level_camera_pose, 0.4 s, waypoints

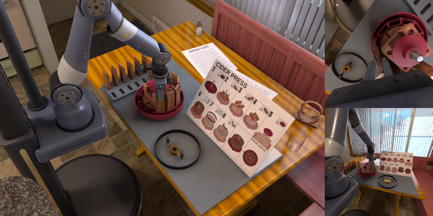R -14 951 958, -1 100 0, -6 0 100, 22. Base. Camera 1862, 0 73 68, 100 0 0
R497738490499600500494500600022 B500500500

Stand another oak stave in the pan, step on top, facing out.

R496728494500600500502500600022
